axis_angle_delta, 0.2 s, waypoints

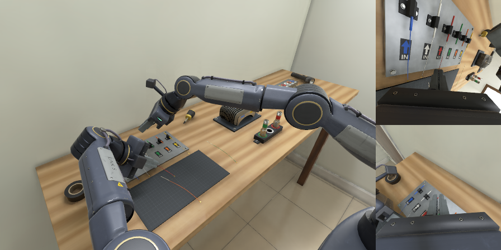R 747 167 97, 50 50 -71, 70 -71 0, 4. L 638 200 29, 0 -70 -72, 16 -71 69, 0. Camera 209 420 499, 63 -54 -56, -64 -77 1

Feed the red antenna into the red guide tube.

right position: 0.0 0.0 0.0; gripper: 0.7
left position: 0.4 0.0 0.0; rotation: 0.44 -0.71 -0.55 0.8; gripper: 0.4
